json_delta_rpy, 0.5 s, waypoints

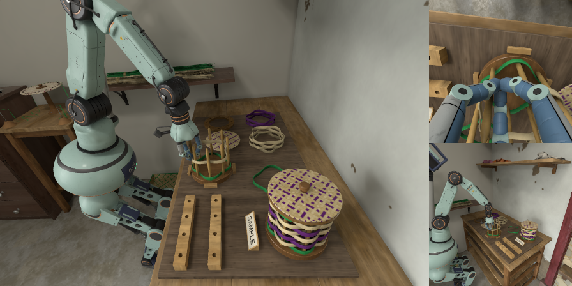R 359 -137 122, 5 1 -100, 40 91 3, 0, tips 0 -7 146, 6 3 146, -9 5 147. Base. Camera 509 -745 591, -8 82 -56, 100 3 -9

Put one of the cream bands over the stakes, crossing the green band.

{"arm": {"position": {"x": 0.5, "y": -0.1, "z": -31.2}, "rotation": {"roll": -0.1, "pitch": -0.2, "yaw": -0.1}, "thumb": {"thumb_x": 0.0, "thumb_y": 3.0, "thumb_z": -1.0}, "index": {"index_x": -4.0, "index_y": -2.0, "index_z": -2.0}, "middle": {"middle_x": 4.0, "middle_y": -3.0, "middle_z": -2.0}}}
